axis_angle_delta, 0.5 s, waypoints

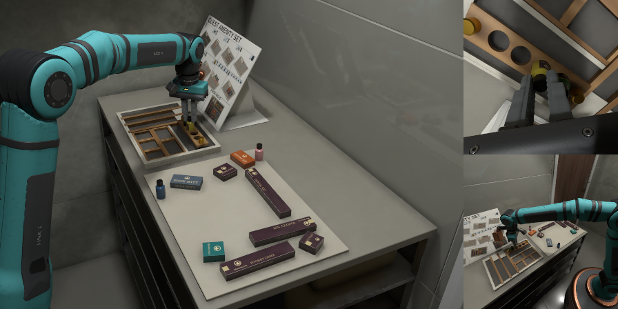R 579 539 76, 0 0 -100, -83 56 0, 15. Camera 311 -718 744, 26 81 -53, 95 -31 1

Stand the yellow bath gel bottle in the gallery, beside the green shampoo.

position: 0.0 0.0 -1.1; gripper: 0.8
